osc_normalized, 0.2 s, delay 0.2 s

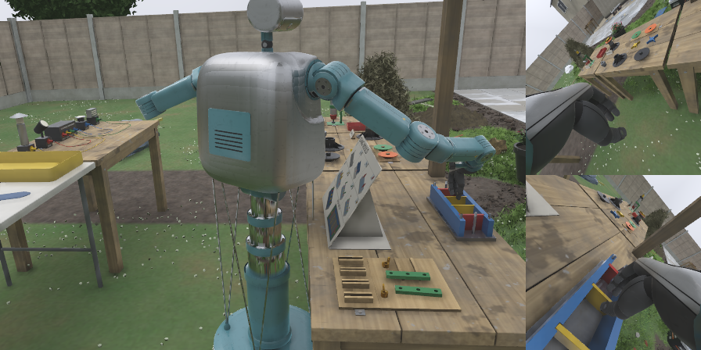R 444 -520 72, 2 0 -100, 79 62 1, 23, tips 15 28 125, 21 66 125, 4 66 126. L 303 479 268, -1 1 -100, -100 0 1, 24, tips 15 -27 124, 21 -66 125, 4 -66 125. Base. Camera -1071 -901 655, 72 61 -32, 63 -77 -4

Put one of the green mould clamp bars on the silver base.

[-0.228, -0.103, 0.092, 0.010, 0.003, -0.010, 0.29, 0.000, 0.000, 0.000, 0.000, 0.000, 0.000, 0.000, 0.000, 0.000, 0.000, 0.000, 0.000, 0.000, 0.000, 0.000, 0.49, 0.000, 0.000, 0.000, 0.000, 0.000, 0.000, 0.000, 0.000, 0.000, 0.000, 0.000, 0.000]
